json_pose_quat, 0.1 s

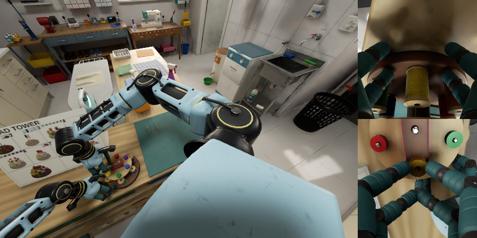R 470 -54 136, 0 0 -100, -78 63 0, 14, tips 19 -14 130, 19 16 130, -19 6 127, -19 -6 127. L 457 7 26, -4 -35 -94, 99 -11 0, 60, tips 19 38 131, 19 -38 131, -19 -38 131, -19 38 131. Base. Head -60 50. Camera 90 -66 684, 32 -55 -77, -86 -51 0
{"right": {"position": [0.470, -0.054, 0.136], "rotation": [0.000, 0.433, -0.901, -0.001], "gripper": 0.014, "thumb": [0.019, -0.014, 0.130], "index": [0.019, 0.016, 0.130], "middle": [-0.019, 0.006, 0.127], "ring": [-0.019, -0.006, 0.127]}, "left": {"position": [0.457, 0.007, 0.026], "rotation": [0.119, 0.731, 0.658, -0.133], "gripper": 0.060, "thumb": [0.019, 0.038, 0.131], "index": [0.019, -0.038, 0.131], "middle": [-0.019, -0.038, 0.131], "ring": [-0.019, 0.038, 0.131]}, "base": [0.000, 0.000, 0.000], "head": [-1.041, 0.881]}

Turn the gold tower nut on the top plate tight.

{"right": {"position": [0.478, -0.064, 0.137], "rotation": [0.000, 0.112, -0.994, -0.001], "gripper": 0.000, "thumb": [0.019, -0.003, 0.125], "index": [0.019, -0.005, 0.121], "middle": [-0.019, -0.004, 0.122], "ring": [-0.019, 0.005, 0.122]}, "left": {"position": [0.457, 0.007, 0.020], "rotation": [0.116, 0.732, 0.659, -0.129], "middle": [-0.019, -0.043, 0.132], "ring": [-0.019, 0.048, 0.131]}, "head": [-1.040, 0.881]}
